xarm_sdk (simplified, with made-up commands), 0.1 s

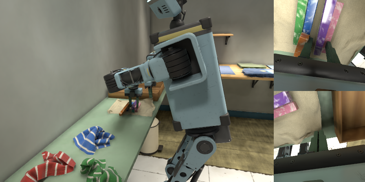R 253 -298 59, -9 1 -100, 0 -100 -1, 2. L 337 -159 36, 0 -2 -100, -100 -8 0, 35. Base. Camera -40 988 548, 28 -90 -32, -96 -28 -3
right.set_servo_cartesian([253.2, -298.0, 59.3, -179.6, 4.9, 0.2])
right.set_gripper_position(12)
left.set_servo_cartesian([337.0, -159.4, 35.6, -179.9, -1.1, -85.6])
left.set_gripper_position(271)
base.move(0.0, 0.0, 0.0)

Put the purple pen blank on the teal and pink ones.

right.set_servo_cartesian([253.1, -297.9, 59.5, -179.6, 4.9, 0.2])
right.set_gripper_position(22)
left.set_servo_cartesian([339.5, -155.6, 57.0, -179.8, -1.4, -85.8])
left.set_gripper_position(294)
base.move(-0.1, -0.1, 0.0)
